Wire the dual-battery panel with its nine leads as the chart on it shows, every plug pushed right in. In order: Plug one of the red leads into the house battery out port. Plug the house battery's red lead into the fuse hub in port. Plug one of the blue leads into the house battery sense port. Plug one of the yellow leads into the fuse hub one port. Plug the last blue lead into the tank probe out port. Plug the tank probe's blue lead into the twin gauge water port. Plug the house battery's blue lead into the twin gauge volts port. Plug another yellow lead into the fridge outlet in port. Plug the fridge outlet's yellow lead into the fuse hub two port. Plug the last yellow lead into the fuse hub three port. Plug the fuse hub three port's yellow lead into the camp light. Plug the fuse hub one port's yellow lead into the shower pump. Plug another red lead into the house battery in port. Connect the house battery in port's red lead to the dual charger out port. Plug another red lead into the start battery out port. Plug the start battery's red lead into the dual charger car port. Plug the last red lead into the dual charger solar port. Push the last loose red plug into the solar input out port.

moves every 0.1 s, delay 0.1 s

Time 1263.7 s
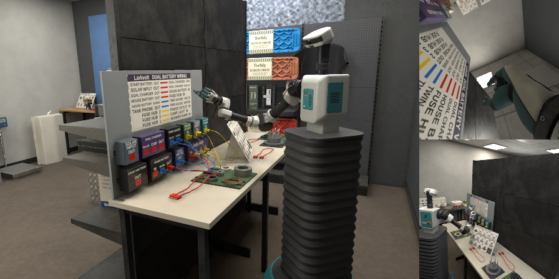C513 R481531704414450499502497400016t514525625i515569625m506543574r490540566l479539559e592585746

R482521512473507481500
R482531509470507477500
R484539504470505475500
R487544497471504474500
R490545491474503474500
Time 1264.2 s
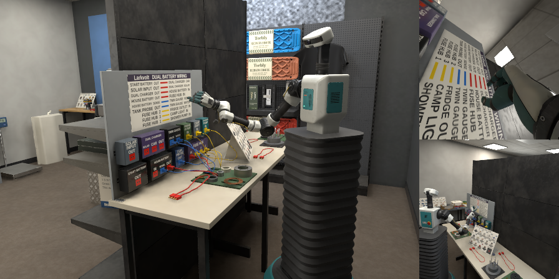C513 R473545711404487523484457411016t514525625i515569625m506543574r490540566l479539559e593592737

R494541486478501476500
R498535485483499480500
R501527487487499485500
R502514492493499491500
R502505496497500496500
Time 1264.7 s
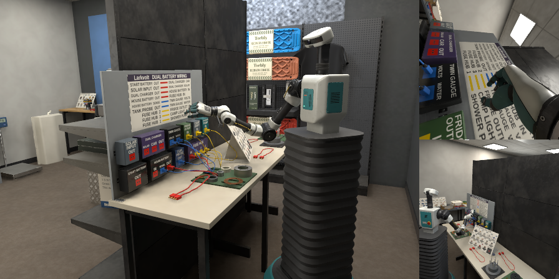C513 R470566705407531522463439430016t514525625i515569625m506543574r490540566l479539559e593597726

hold
hold
hold
R502499496498499498500
R502502492496499496500
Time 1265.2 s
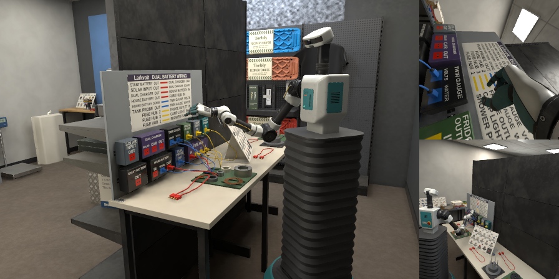C513 R470568704409535521461439431016t514525625i515569625m506543574r490540566l479539559e593598725

R503505486492498493500
R505508480489497490500
R508509472485494487500
R512511465483492486500
R518511459481490487500
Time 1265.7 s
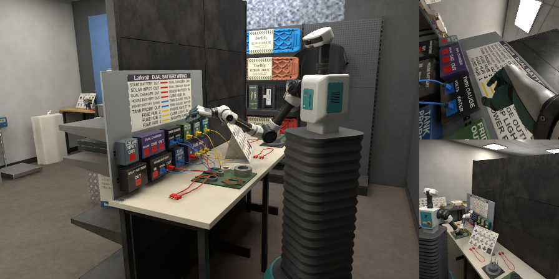C513 R472573695415551508455434440016t514525625i515569625m506543574r490540566l479539559e593599721

R522510457480489489500
R522507461481489491500
R519504468484491493500
R515502477488493495500
R511502484492495497500
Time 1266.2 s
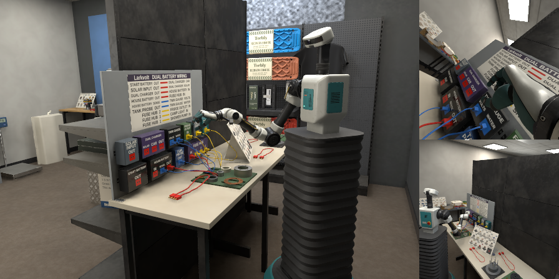C513 R482577676425563478452426453016t514525625i515569625m506543574r490540566l479539559e596602715

R507500491
R503498496498499500500
hold
R501499499500500500500
hold
R501498499 B499501498
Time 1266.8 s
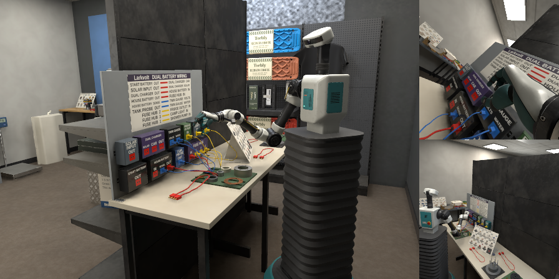C513 R484578673427563472452424456016t514525625i515569625m506543574r490540566l479539559e598603714

B497502490
B494505478
B491508466
B488511456
B486513446
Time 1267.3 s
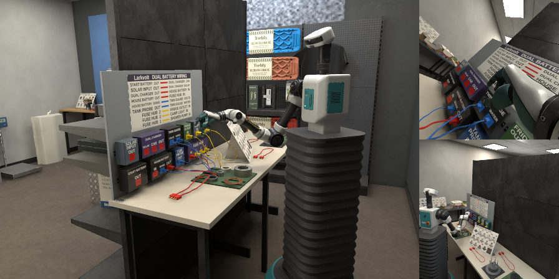C513 R487578682426563476449424459016t514525625i515569625m506543574r490540566l479539559e604603715

B484516438
B482517431
B481519425
B480520421
B480520420
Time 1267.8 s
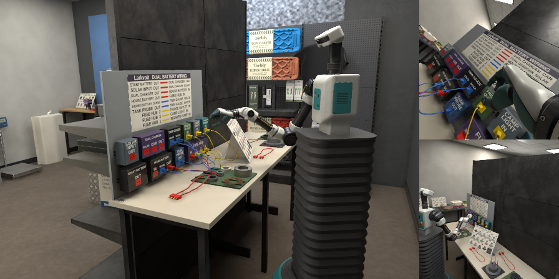C513 R508578712422563494441424472016t514525625i515569625m506543574r490540566l479539559e629603718

B480520420
B480520421
B481519426
B482518429
B484515438
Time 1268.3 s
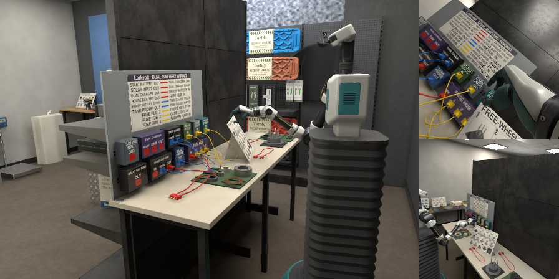C513 R543578743424563517436424490016t514525625i515569625m506543574r490540566l479539559e660603714

B486513447
B488510456
B491508466
B494505477
B498503490
